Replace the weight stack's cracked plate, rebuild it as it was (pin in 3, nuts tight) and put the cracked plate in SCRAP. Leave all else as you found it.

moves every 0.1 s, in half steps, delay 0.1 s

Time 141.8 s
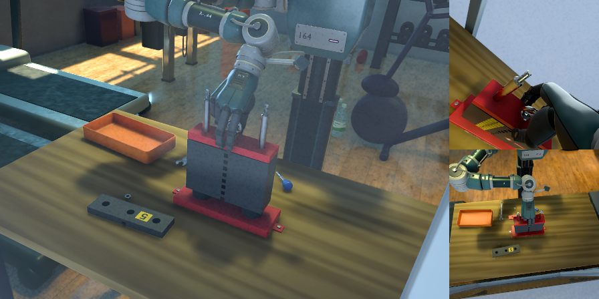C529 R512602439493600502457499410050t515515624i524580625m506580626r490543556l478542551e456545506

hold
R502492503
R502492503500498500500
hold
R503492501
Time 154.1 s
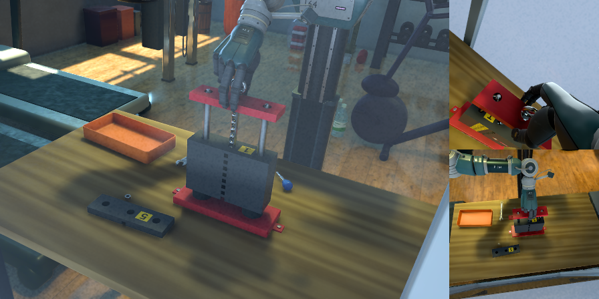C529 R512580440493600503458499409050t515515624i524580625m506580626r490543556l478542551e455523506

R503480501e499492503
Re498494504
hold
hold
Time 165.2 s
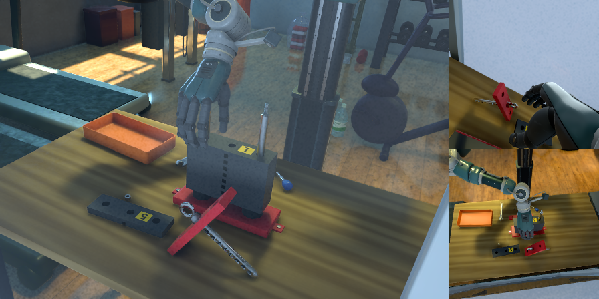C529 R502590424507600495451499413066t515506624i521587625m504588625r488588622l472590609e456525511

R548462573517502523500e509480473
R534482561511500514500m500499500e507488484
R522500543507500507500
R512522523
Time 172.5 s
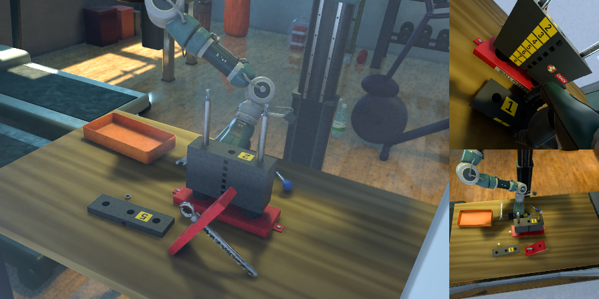C529 R515645471492600504449500414049t515514624i521577625m504580625r488581622l472574609e467551515

Rt500499500i500502500m500502500r500502500l500503500
R503500501t500499500i500502500m500503500r500503500l500503500
Rt500495500i500505500m500506500r500505500l500507500
Rt500492500i500509500m500507500r500508500l501511500
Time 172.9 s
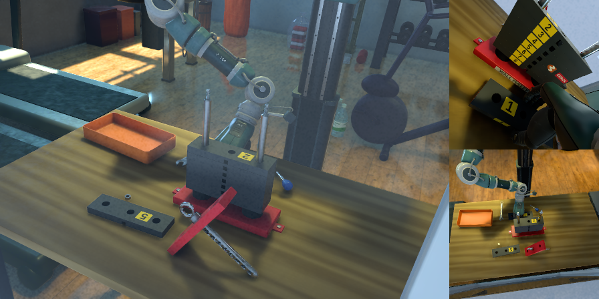C529 R515645471492600505449500414057t515511624i521581625m504584625r488586622l472579609e466551515

Rt500495500i500507500m500504500r500505500
Rm500501500r500501500
Rm500499500r500497500l500501500
Rl499502500
hold
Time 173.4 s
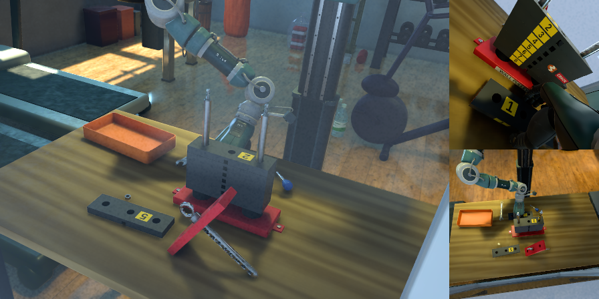C529 R515645471492600505449500414067t515506624i521587625m504588625r488589622l473588609e466551515

Rt500501500
hold
R503496501
R503482501
R503464501
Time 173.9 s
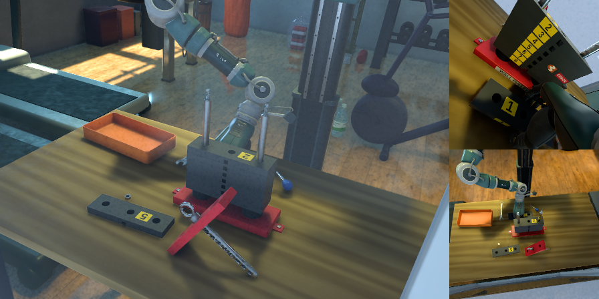C529 R515645471492600505449500414066t515506624i521587625m504588625r488588622l472590609e466551515

R507440503e481470500
R510418505e479462497
R524398501501500502500e484462489
R537384495e491466478
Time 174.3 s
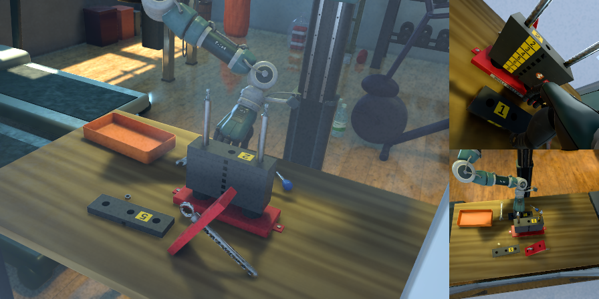C529 R516633471492600505449500414066t515506624i521587625m504588625r488588622l472590609e463545515

R543378478e498464463
R539380461e503462456
R526386444500498500500e502450454
R509394431e497442462
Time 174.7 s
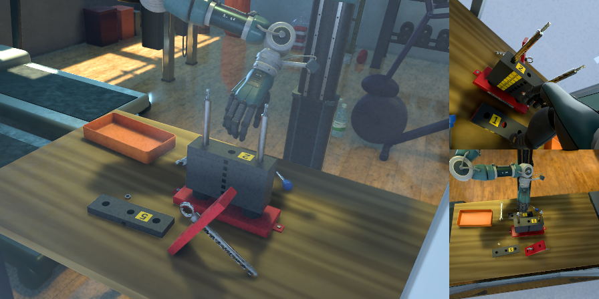C529 R523608467492600505449500414066t515506624i521587625m504588625r488588622l472590609e463538508

R483406421e491438478
R464422416e483436492
R452442424
R453462437
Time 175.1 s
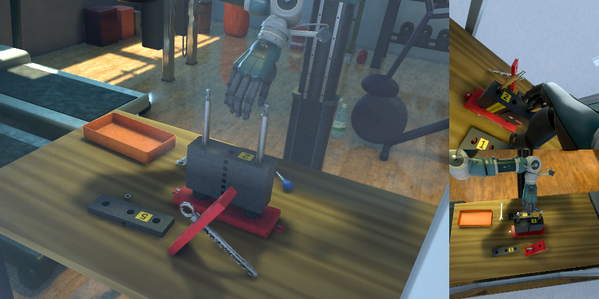C529 R520588450491600505450500414066t515506624i521587625m504588625r488588622l472590609e461525502

R465484459
R477504474
R489528490
R499552498e502520503
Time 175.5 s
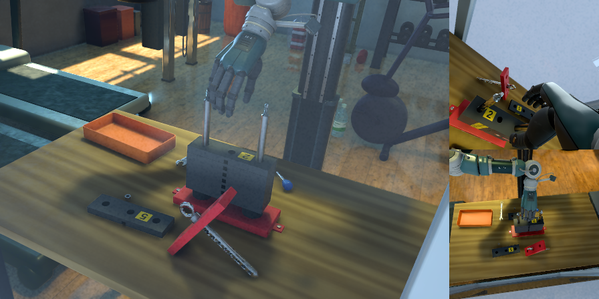C529 R512584440492600505450500414066t515506624i521587625m504588625r488588622l472590609e459521504

R503576501e507534503
R503594501e513544501
R503592501e514544500
R503578501
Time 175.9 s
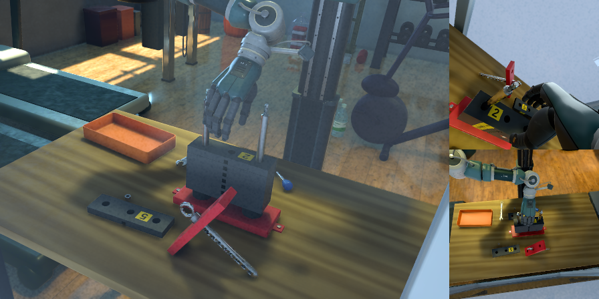C529 R511599440492600505450500414066t515506624i521587625m504588625r488588622l472590609e461527504

R504556502
R502536503
R501516502
R503504501
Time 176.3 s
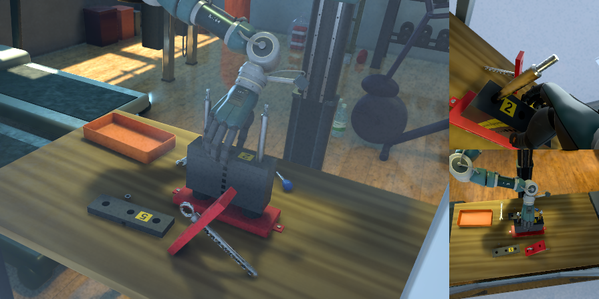C529 R511612440491600505450500413066t515506624i521587625m504588625r488588622l472590609e463534504

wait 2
Rt500503500i500497500m500497500r499498500l500499500
Rt500505500i500495500m500495500r499495500l500496500
Rt500505500i500495500m500495500
Rt500505500i500495500m500495500r500495500l500496500
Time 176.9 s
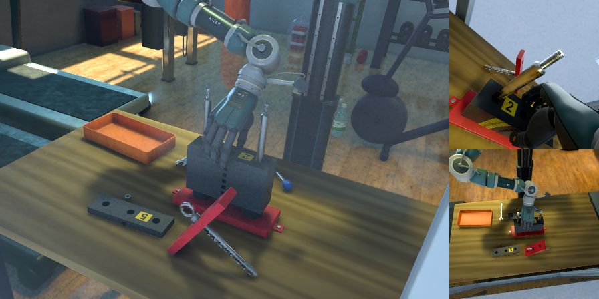C529 R511613440491600505450500413061t515509624i521585625m504585626r487586622l472587609e463535504

Rt499504500i500495500m500495500r500495500l500495500
Rt499504500i500495500m500495500r501500500l500495500
Rt500499500i500495500m500500499l500496500
Rt500501500i500499500m500499499r500499500l500495500
Rt501513499i500495500m500496499
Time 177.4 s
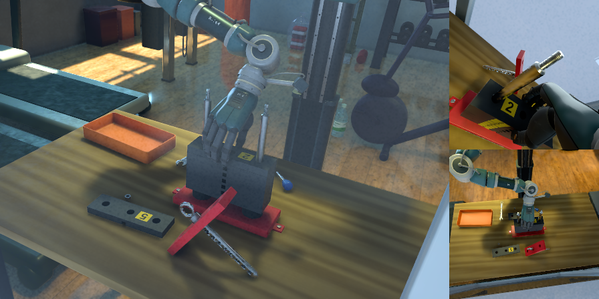C529 R511613440491600505450500413053t515512624i521578625m504581626r488583622l472580609e463535504

Rt501525496i500489498m500492499r500497499
Rt502532493i500483497m500490498r500495499
hold
Rt502531493i500482497m500488498l500498500
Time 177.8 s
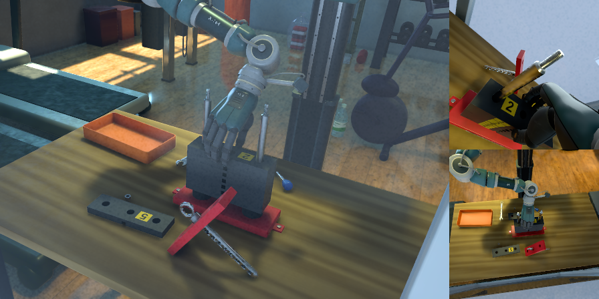C529 R511613440491600505450500413049t516515624i521578625m504581625r487582621l472576609e463535504

R503498501
Rt501531492
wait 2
R503486501
R504474502
R503456501
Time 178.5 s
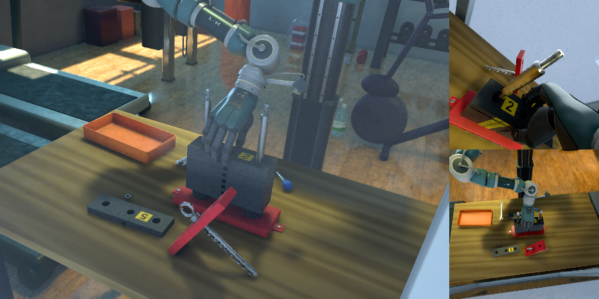C529 R511612440491600505450500413049t516515624i521578626m504581626r487582621l472574609e463534504

R503440501e487466499
R504426500
R504428500
R503434501
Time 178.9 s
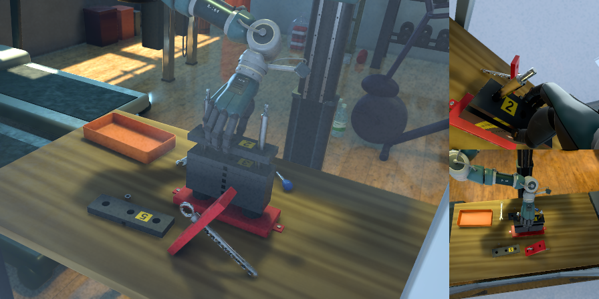C529 R511603440492600505450500413049t516515624i521577626m504581626r487582622l472574609e461530504

R503442501
R504440502e492468498
R504440502e493468497
R506440501e494472499
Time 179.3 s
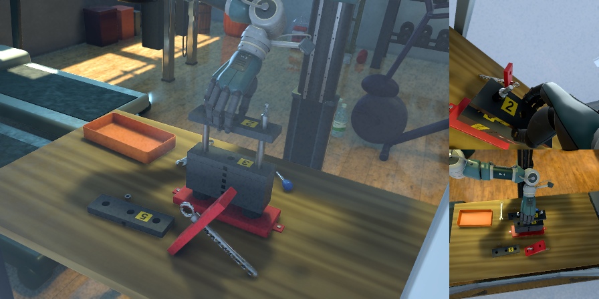C529 R511590440491600505450500413049t516515624i521577626m504581626r487582621l472574609e459522504

R506438501e494470499
R503430501e494464499
R504428502e494464499
R513436509e496470498
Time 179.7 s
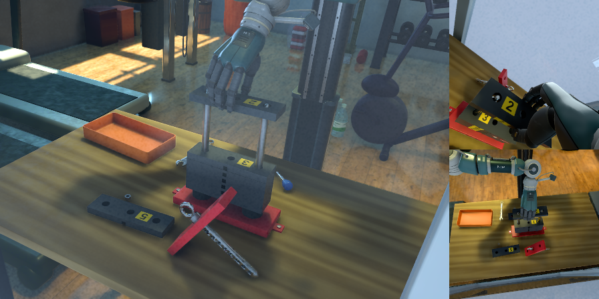C529 R511579440492600505450500413049t516515624i521577626m504581626r487582621l472574609e458518504

R521452518e501480494
R534472531t499531492i499482496r501495500e506496491
R543494546e509506487
R548524557e511524488
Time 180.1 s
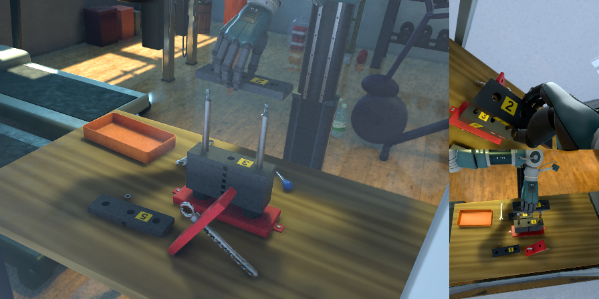C529 R516570445492600505450500414049t516515624i521577626m504580626r488582622l472574609e459515502

R542550563e513542494
R531574561e510554505
R519588557e509556514
R508594550e504550521
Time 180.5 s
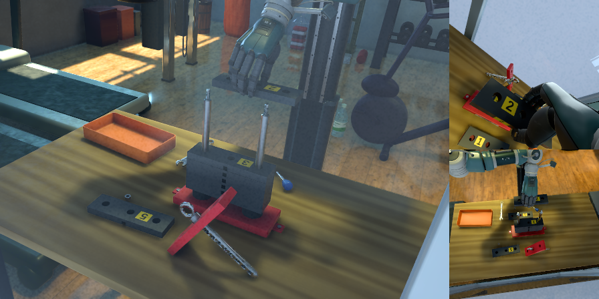C529 R523581456491600505450500414048t516515624i521577625m504580626r488582622l472574609e461523501

R500596545e501548528
R491598539e500544533
R485598533e499540536
R479598527e499536536
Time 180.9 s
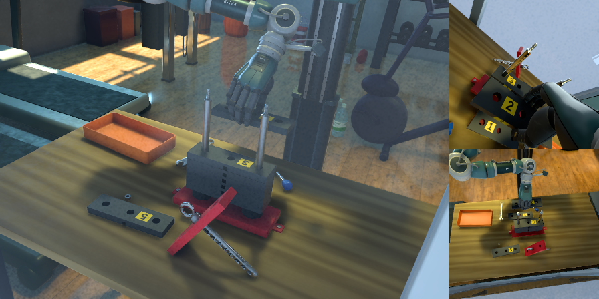C529 R522606466491600505450500414049t516515624i521577625m504580626r488582622l472574609e461536508

R474598523e501534535
R475596516e505532527
R479588508e510528515
R489570505e513526506
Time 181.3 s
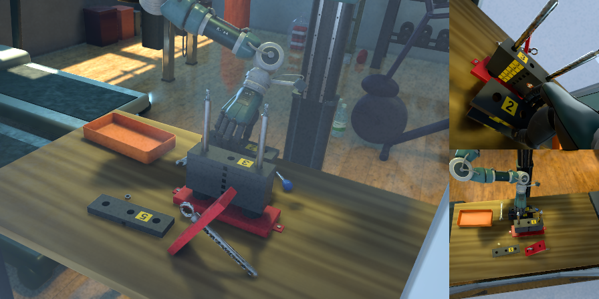C529 R517626470491600505450500413049t516515624i521577625m504580626r488582622l472574609e462542513

R497550502e513520501
R501530502
R503514501t498531492m501488497
R503502501
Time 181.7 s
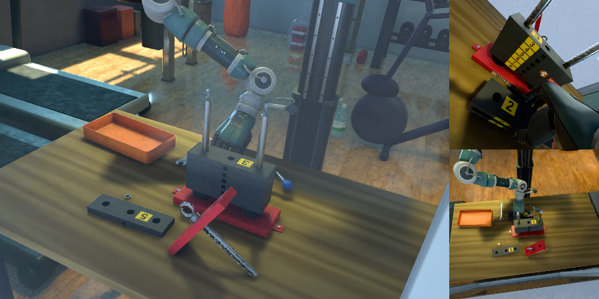C529 R515640471492600505450500413049t516515624i521577625m504580626r488582622l472574609e465547514

hold
hold
hold
hold
R501500502t499524495i500487498m500491498r500496500
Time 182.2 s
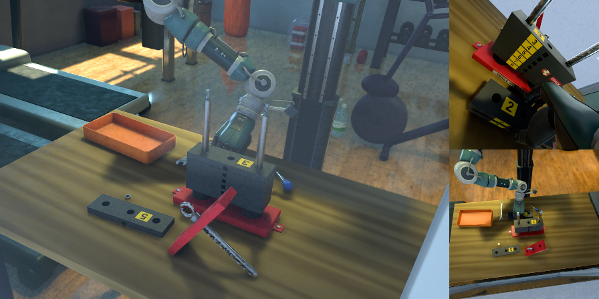C529 R515641471491600505450500413049t515515624i521577625m504580625r488582622l472574609e465548514

Rt500508499i500496499m500497499r500499500
Rt500499500i500501500m500501500r500501500l500501500
Ri500502500m500502500r500502500l500502500
R503500501t500499500i500502500m500502500r500502500l500503500
Rt500499500i500502500m500502500r500503500l500503500
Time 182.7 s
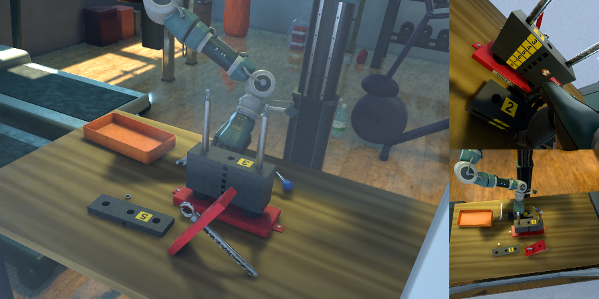C529 R515641471492600505450500413053t515512624i521579625m504582625r488583622l472576609e465548514

Rt500494500i500506500m500505500r500505500l500507500
Rt501491500i500508500m500507500r500508500l500512500
Rm500504500r500504500
Rt500498500m500501500r500501500
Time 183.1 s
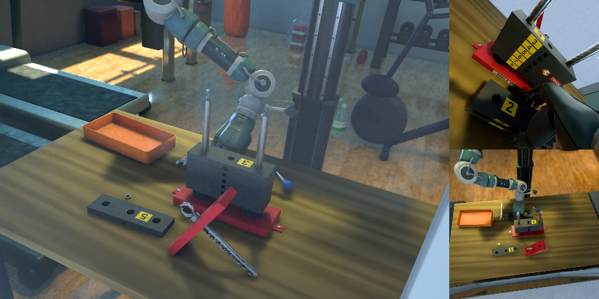C529 R515641471492600505450500413066t515505624i521586625m504588625r488590622l472587610e465548514

Rt500502500r500497500l501501500
Rr500498500
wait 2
R503482501
R503462501
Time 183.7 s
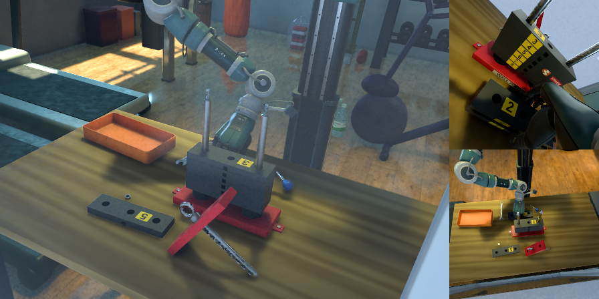C529 R515641471492600505450500413067t515506624i521587625m504588625r488588622l473588609e465548514

R508440497e485472495
R517420494e485466488
R532400487e491464478
R541388479e498464466
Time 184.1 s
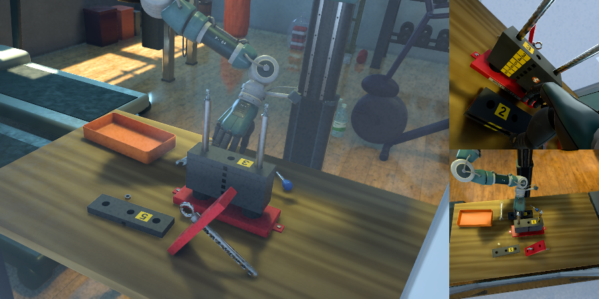C529 R516629470492600504450500413067t515506624i521587625m504588625r488588622l473588609e462543513

R543382466e504462457
R536382456e505456455
R516388443e499444461
R495396432e492436472
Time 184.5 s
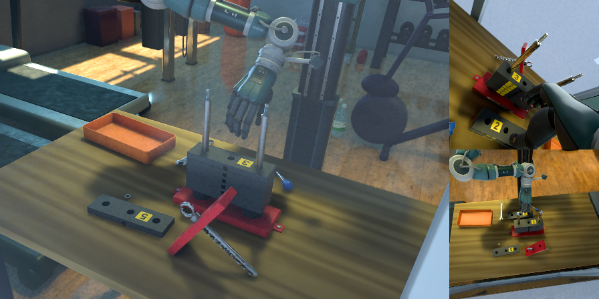C529 R524604463492600504450500414067t515506624i521587625m504588625r488588622l473588609e463535505

R471412424e485436491
R455432424e480442506
R450458435
R457478451
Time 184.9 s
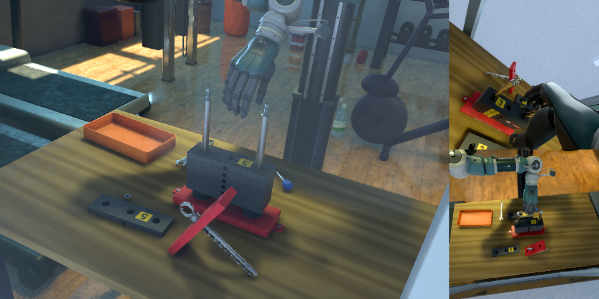C529 R519586448492600505450500414067t515506624i521587625m504588625r488588622l473588609e461522501

R472500470
R486518485
R497544495
R502566499e506530501
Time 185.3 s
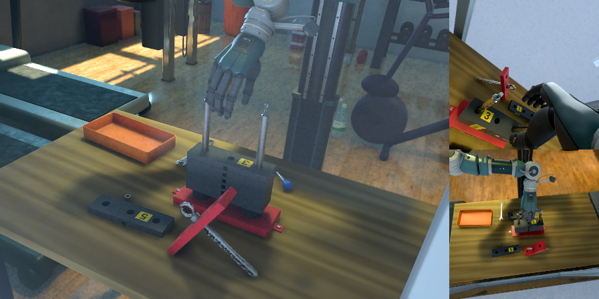C529 R511585440492600505450500414067t515506624i521587625m504588625r488588622l473588609e459520504

R504590502e510540501
R503602501e514548500
R502596503e515548502
R504578502e514542503
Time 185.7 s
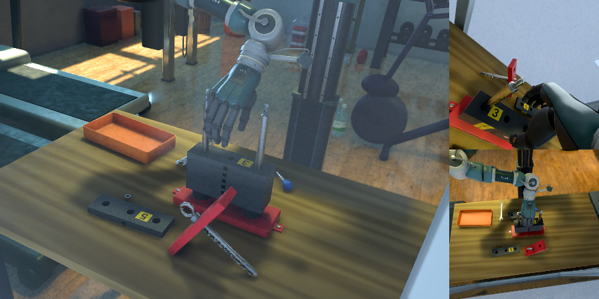C529 R511603440492600505450500414067t515506624i521587625m504588625r488588622l473588609e461528503

R503556501e509530504
R503536501e507518500
R503516501
R504506502
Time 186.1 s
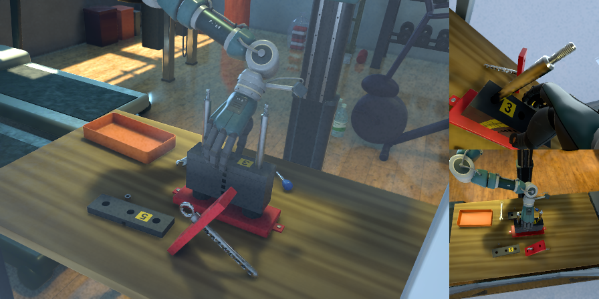C529 R511616440491600505450500413067t515506624i521587625m504588625r488588622l473588609e464535503

hold
hold
Rt500503500i500497500m500497500r500498500l499500500
Rt500505500i500495500m500495500r500495500l500498500
Ri500495500m500495500l500498500
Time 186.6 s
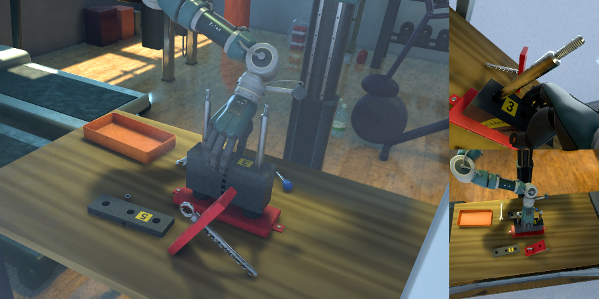C529 R511617440491600505450500413065t515506624i521587625m504587625r488588622l473588610e464536503

Rt500505500i500495500m500495500r500495500l500500499
Rt500504500i500495500m500495500r500495500
Rt500504500i500495500m500495500r500495500l499503498
Rt500499500i500495500m500500499r500501500l499508498
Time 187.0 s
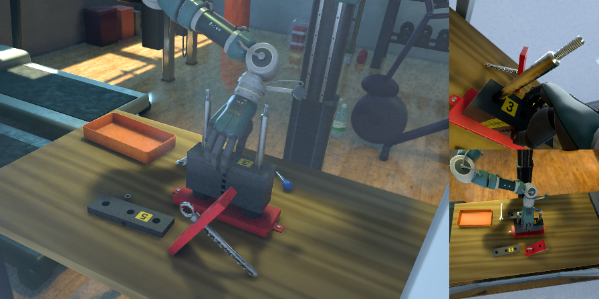C529 R511617440491600505450500413054t515512624i521580625m504581626r488582622l474583611e464536503

Rt500505500i500498500m500498500r500499500
Rt501518498i500493499m500495499r500498499l499506498
Rt502530494i500487498m500491499r500496499l500501500
Rt502531493i500484497m500490498r500495499l500499500
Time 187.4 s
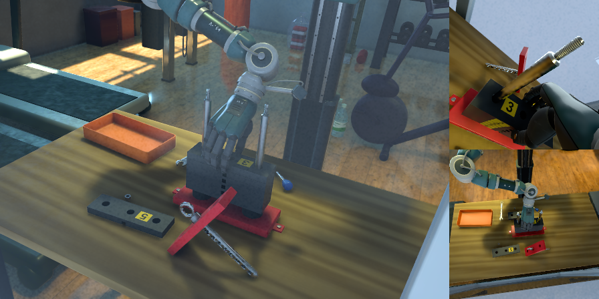C529 R511617440491600505450500413051t515513625i521578625m504581626r488582622l473590609e464536503

R503498501t502531492i500482497m500488497l500498501
Rm500487497
hold
Rl500501500
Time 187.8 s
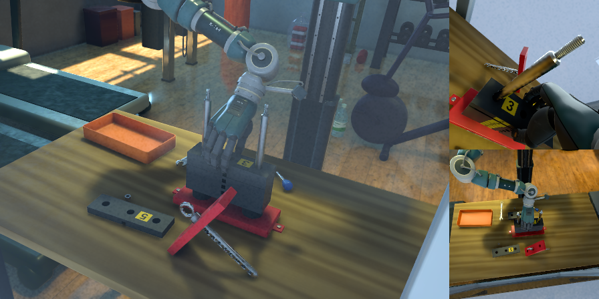C529 R511617440491600505450500413048t516516624i521577625m504581625r488582621l472588610e464536503

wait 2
R503486501
R503474501
R503456501
R504442502
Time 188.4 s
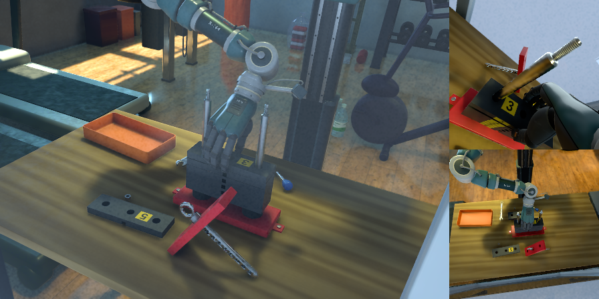C529 R511616440492600505450500413048t516516624i521577625m504581625r488582621l473588610e464535503

R504438500e487466499
R504432500e489466497
R504434500e490470499
R503438501e489472502
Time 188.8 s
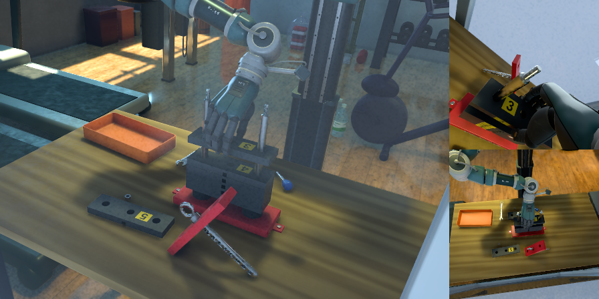C529 R511605440492600505450500413048t516516624i521577626m504581625r488582621l473588610e461530504

R503442501e492468498
R504442502e492468498
R506442501t500531492e493472500
R503442501e494474501
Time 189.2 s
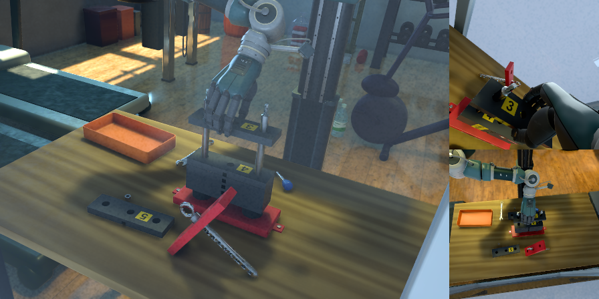C529 R511594440491600505450500413048t516516624i521577626m504581625r488582621l473588610e460524504

R504442502e494470499
R504438502e494468499
R506434501e492472503
R504432502e494466501
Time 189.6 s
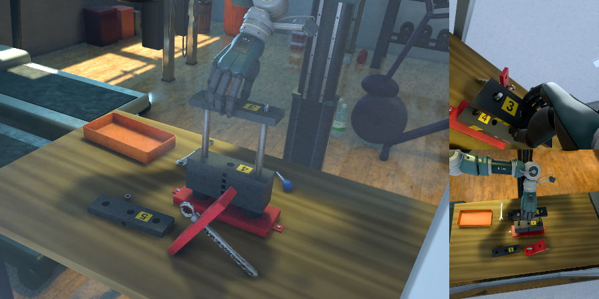C529 R511583440491600505450500413048t515516624i521577626m504581626r488582621l473588610e458518504

R505442508e496468500
R511454517e497478502
R519470538e495494508
R527484554e497498507
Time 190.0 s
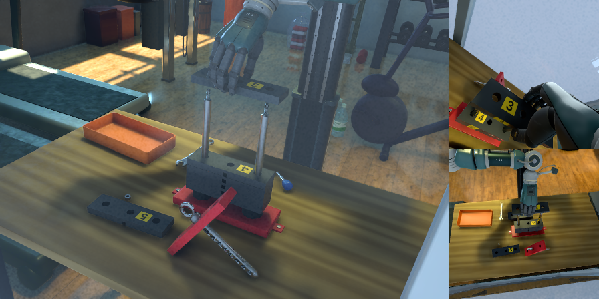C529 R512572442491600505450500414048t516516624i521577626m504580625r488582621l473588610e457513504

R531510561e499514506
R529536557e502526503
R522566550e503540508
R515584543e504552514
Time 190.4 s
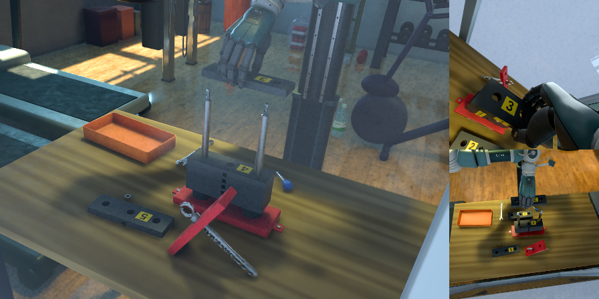C529 R517575453491600505450500414048t516516624i521577626m504580625r488582621l473588610e457516504

R507594538e504554518
R503596536e504552521
R500598531e505550523
R499598529e506548525
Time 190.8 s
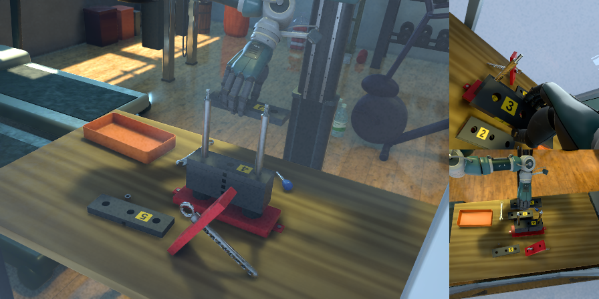C529 R518595461491600505450500414048t516516624i521577626m504580625r488582621l473588610e459528508

R495596527e509544522
R493594526t499531492e511542521
R492592524e510538520
R491584522e511534517
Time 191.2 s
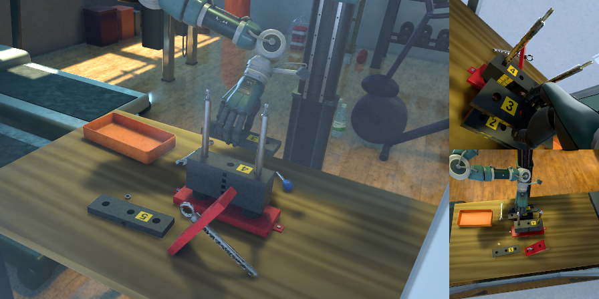C529 R517618467491600505450500414048t516516624i521577626m504580625r488582621l473588610e461539512

R493566516e510528512
R497546511e510520508
R502526503e507512503
R503512501e504506500
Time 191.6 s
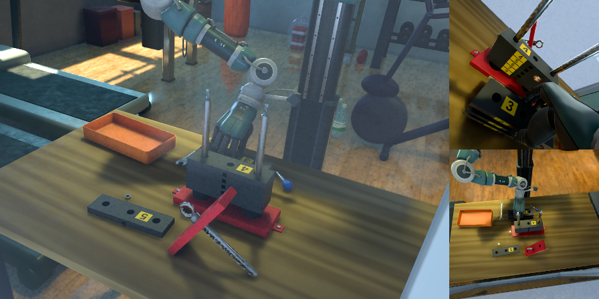C529 R515634471492600505450500413048t516516624i521577626m504580625r488582621l473588610e463546515

R503502501e503502501
Re500498500
hold
hold
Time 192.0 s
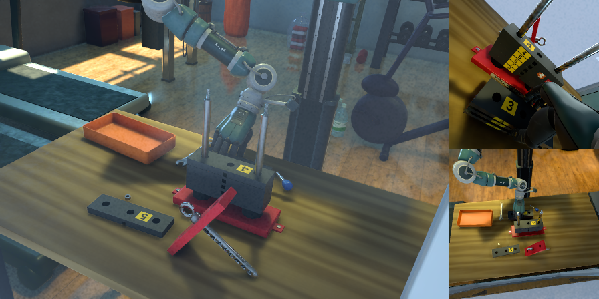C529 R515637471491600504450500413048t516516624i521577626m504580625r488582621l473588610e464547515

R503494501
R503500501t499516498i500491499m500494499r500498500
Rt501500500i500499500m500499500r500499500l500501500
Rt500499500i500501500m500501500r500501500
Rt500499500i500502500m500502500r500502500l500502499
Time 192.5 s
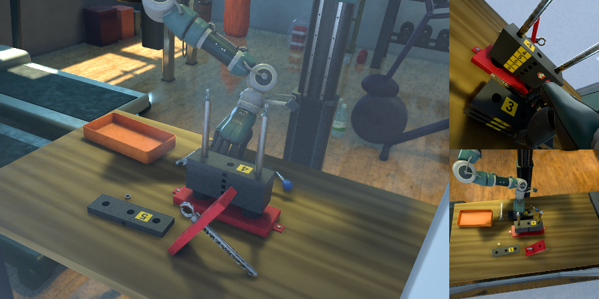C529 R515637471492600504450500413051t516513625i521578626m504581626r488582621l473589609e464547515

Ri500503500m500503500r500503500l500502499
R501500502t500499500i500503500m500503500r500503500l500503499
Rt500492500i500508500m500508500r500508500l500508497
Rt500491500m500506500r500506500
